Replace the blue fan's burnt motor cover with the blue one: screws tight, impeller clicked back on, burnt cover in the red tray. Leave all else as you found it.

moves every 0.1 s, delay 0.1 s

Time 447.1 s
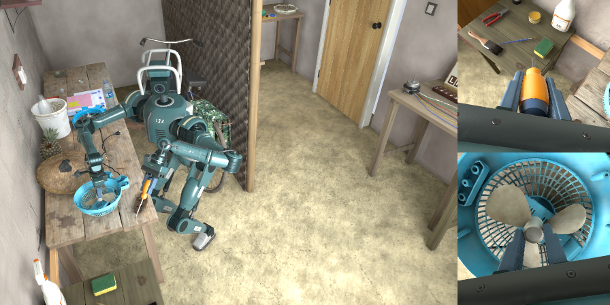C538 R331815564488599493452500588027e305761635 L405765517463570438422514562030e497750548

R498501499504500493500
R498501499505500492500
R498500499504500493500
R499500500503500496500
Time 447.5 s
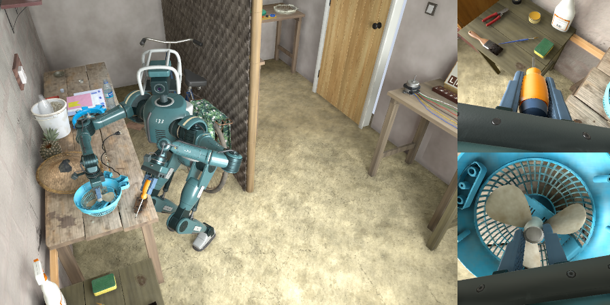C538 R330816563498600499452500588027e305762635 L405765517463570438422514562030e497750548

hold
hold
hold
hold
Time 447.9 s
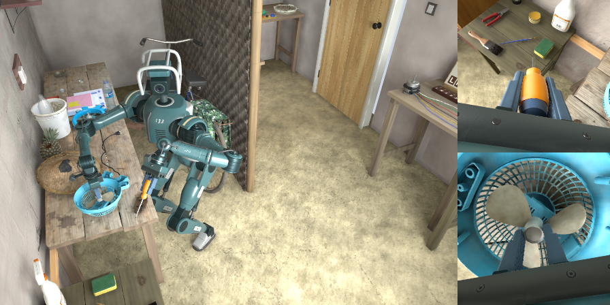C538 R330816563500600500452500588027e305763634 L405765517463570438422514562030e497750548

R501500501
hold
hold
R500500501
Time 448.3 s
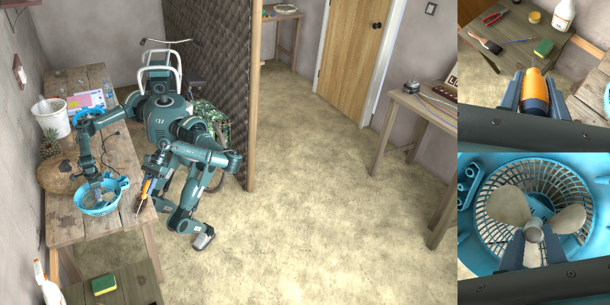C538 R330816563500600500452500588027e305763634 L405765517463570438422514562030e497750548

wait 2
R500501501
R500502501
R500504501
R500505501
R500505501
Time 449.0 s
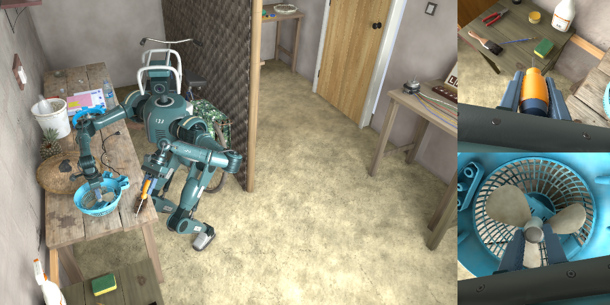C538 R330816563500600500452500588027e305763634 L405765517463570438422514562030e497750548

R500505501
R500505501
R500505501
R500506501
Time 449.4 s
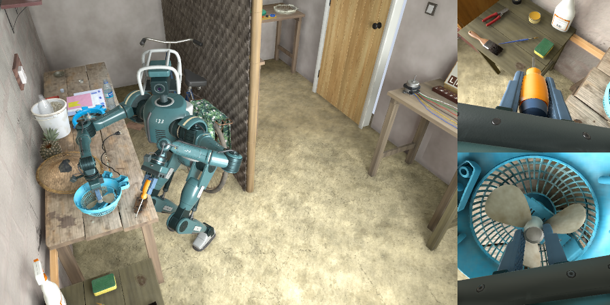C538 R330818563500600500452500588027e305764635 L405765517463570438422514562030e497750548

R500508501
R500500500
hold
hold
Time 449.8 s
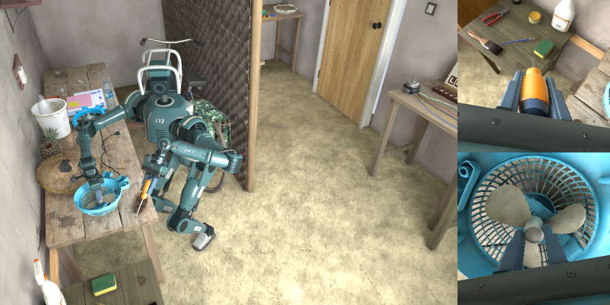C538 R330818563500600500452500588027e306764634 L405765517463570438422514562030e497750548

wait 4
R500501501
R500503501
R500504500
R500506500
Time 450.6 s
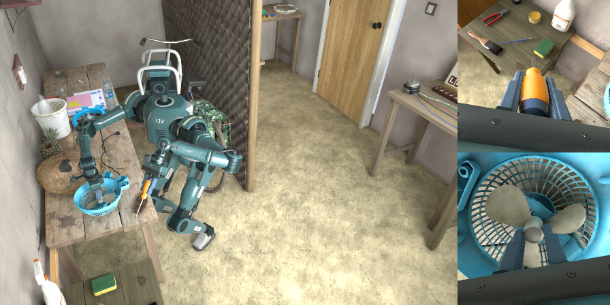C538 R330818563500600500452500588027e306764634 L405765517463570438422514562030e497750548

R500507501
R500509501
R500511501
R500512501
R500513501
hold
R500501500
hold
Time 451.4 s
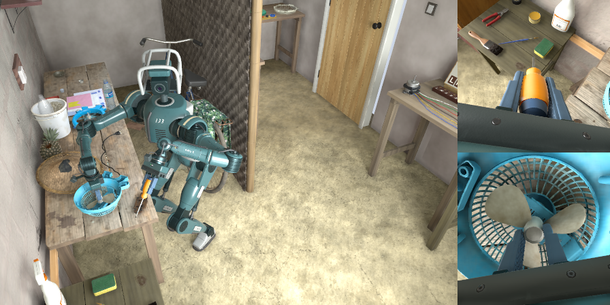C538 R330819563500600500452500588027e306764634 L406765517463570438422514562030e497750548

hold
hold
hold
hold
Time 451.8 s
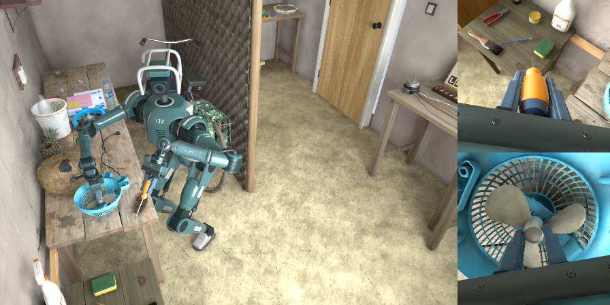C538 R330818563500600500452500588027e306764634 L405765517463570438422514561030e497750548

hold
R500502500
R500503500
R500504500
R500505500
R500506501
R500508501
R500509501
R500510501
R500511501
R500512501
R500513501
R500515501
R500516501
R500517501
R500518501
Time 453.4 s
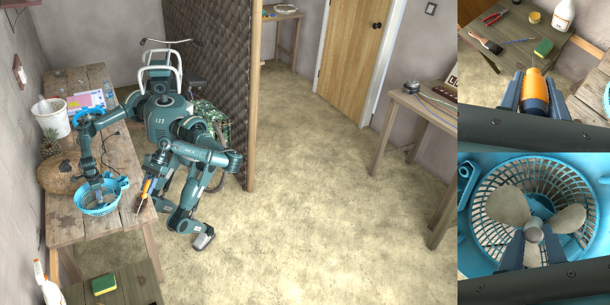C538 R330819563499600500452500588027e306765634 L406765517463569438422514561030e497750548

R500519501
R500520501
R500519501
R500520501
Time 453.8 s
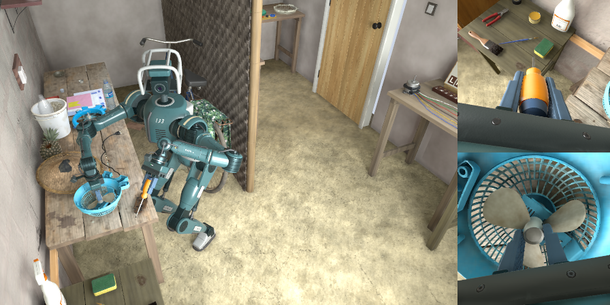C538 R330819563500600499452500588027e306765634 L406765517463569438422514561030e497750548

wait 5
R500517501
hold
R500516501
R500515501
R500514501
R500513501
hold
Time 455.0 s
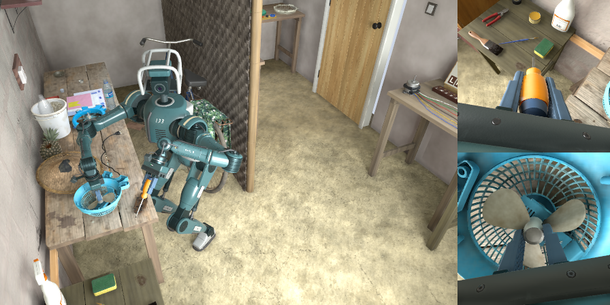C538 R330819563500600499452500588027e306765634 L406765517463570438422514562030e497750548

L499501499
hold
hold
R500512501
R500510501
R500508501
R500505501
R500504501
R500502501
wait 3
R500501501
hold
R500500501
R500499501
R500498501
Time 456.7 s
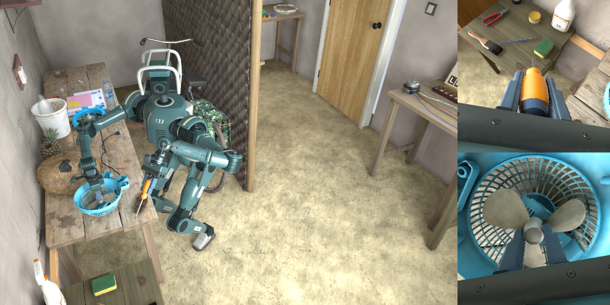C538 R330819563500600500452500588027e306765635 L405765517463570438422514562030e497750548

R500497500
R500496500
hold
R500500500
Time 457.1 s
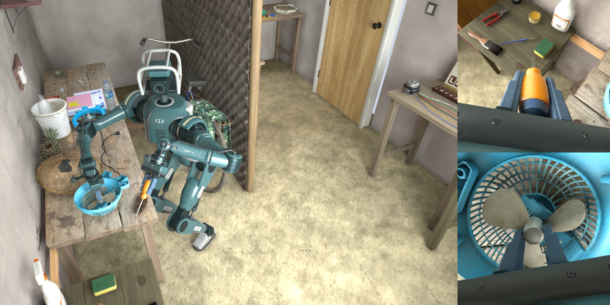C538 R330819563500600500452500588027e306765635 L405765517463570438422514562030e497750548

hold
hold
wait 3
R500500500500500500519
hold
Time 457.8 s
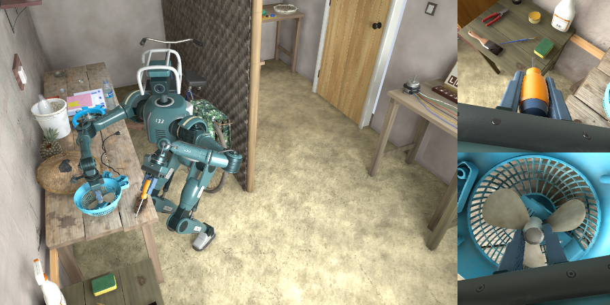C538 R330819563500600500452500588027e306765635 L405765517463570438422514562030e497750548

hold
hold
hold
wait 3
R501489500
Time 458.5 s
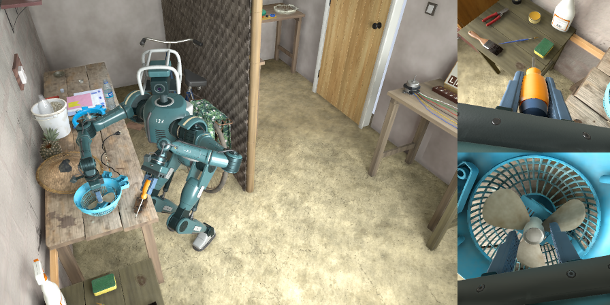C538 R330819563500600500452500588046e306765635 L405765517463570438422514562030e497750548

R501477500500499500508
R504466502499497500500
R509464504499494500500
R524475510496485501500
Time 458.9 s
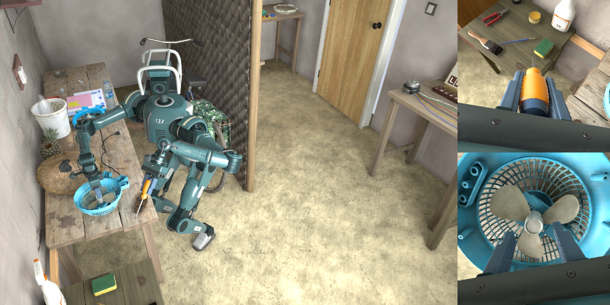C538 R331811564500600499451501587054e305761635 L405765517463570438422514562030e497750548

R540489515494476501500
R548499518493471502500
R549502519493470503500e500500500
R549503520493470504500e504498495
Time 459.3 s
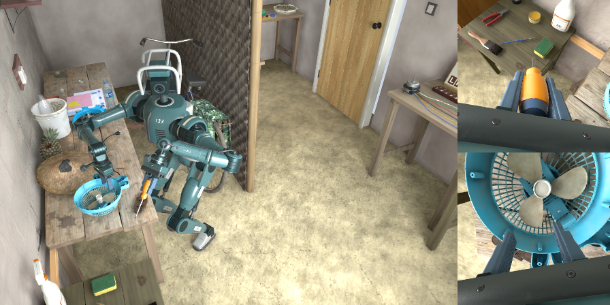C538 R345804569499600491426505567054e304760635 L405765517463570438422514562030e497750548

R549502519493471504500
R549503518493471505500
R546504518492472506500
R537511515488478505500
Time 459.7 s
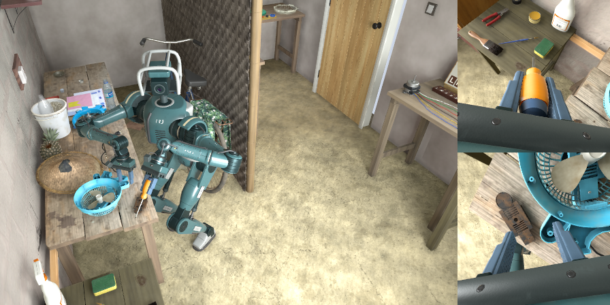C538 R367805577498598480404504529054e307759632 L405765517463570438422514562030e497750548

R525518511484485504500
R512523507482493503500
R504525503480498501500
R500526502480500500500
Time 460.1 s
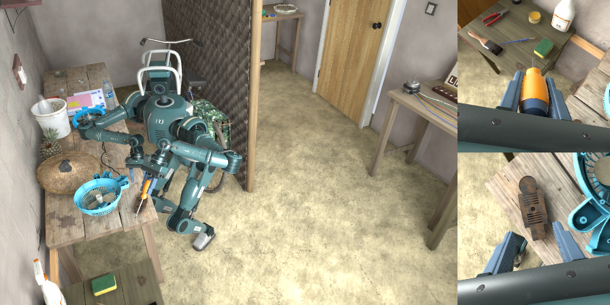C538 R378812581497591459400499504054e309762630 L405765517463570438422514562030e497750548

R500525502481500500500
R500521502483500500500
R500516501487500500500
R500508501492500500500
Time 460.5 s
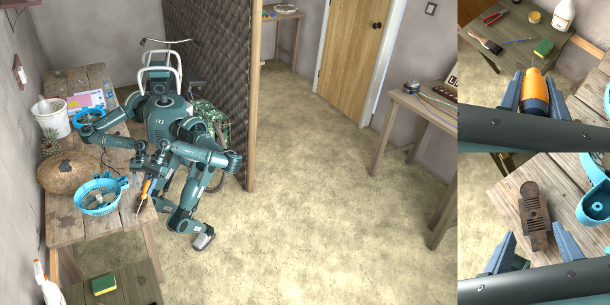C538 R379823583497576436400500504054e307772634 L405765517463570438422514562030e497750548

R500502500
hold
hold
hold
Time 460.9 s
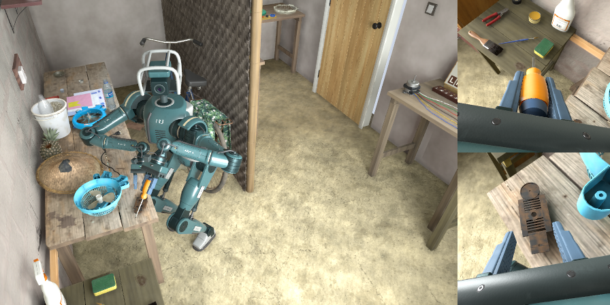C538 R379825583497572430400500504054e307775635 L405765517463570438422514562030e497750548

hold
hold
R500500499
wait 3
R500506500
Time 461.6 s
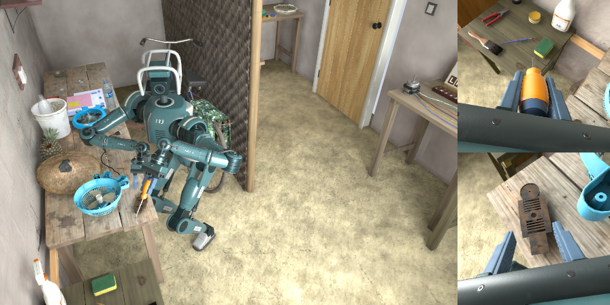C538 R379825582497572430400500504054e307775635 L405765517463570438422514562030e497750548

R500512500
R499517500
R499518499
R499518499
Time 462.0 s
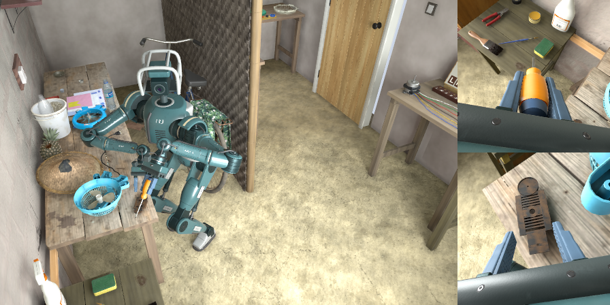C538 R378830582497572430400500504054e308777635 L405765517463570438422514562030e497750548

R500516500
R500512500
R500509500
R500505500
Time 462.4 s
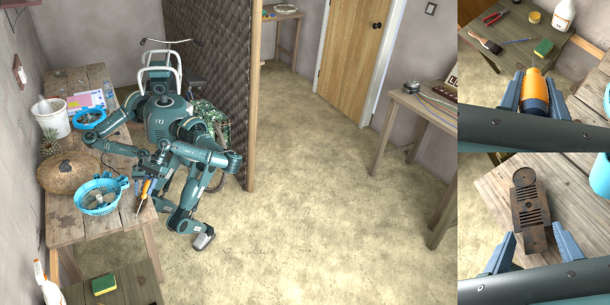C538 R378836582497572430400500504054e308781636 L405765517463570438422514562030e497750548

hold
R500500500
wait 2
R500501500
R500502500
R500503500
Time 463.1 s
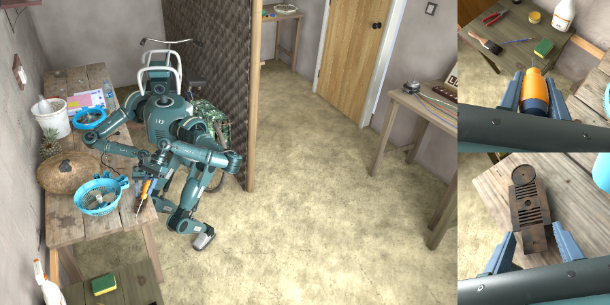C538 R378837582497572430400500504054e308781637 L405765517463570438422514562030e497750548

R500503500
R500503500
R501503500
R500499500
